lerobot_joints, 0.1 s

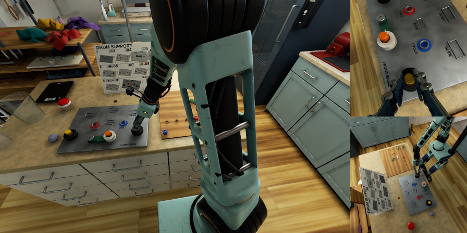R joints -29 21 -15 120 53 41 73, 439 245 85, 7 47 -88, 99 -15 -1, 23. Torso joints 337. Base. Camera -2 123 611, 66 -10 -74, -15 -99 0
{"j1.pos": -29.4, "j2.pos": 20.9, "j3.pos": -15.3, "j4.pos": 119.9, "j5.pos": 52.9, "j6.pos": 40.7, "j7.pos": 72.6, "grip.pos": 17, "t1.pos": 336.7, "forward.pos": 0.0, "left.pos": 0.0, "turn_left.pos": 0.0}

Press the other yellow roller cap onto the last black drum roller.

{"j1.pos": -29.7, "j2.pos": 21.3, "j3.pos": -15.1, "j4.pos": 120.0, "j5.pos": 52.9, "j6.pos": 39.6, "j7.pos": 72.5, "grip.pos": 11, "t1.pos": 336.6, "forward.pos": 0.0, "left.pos": 0.0, "turn_left.pos": 0.0}
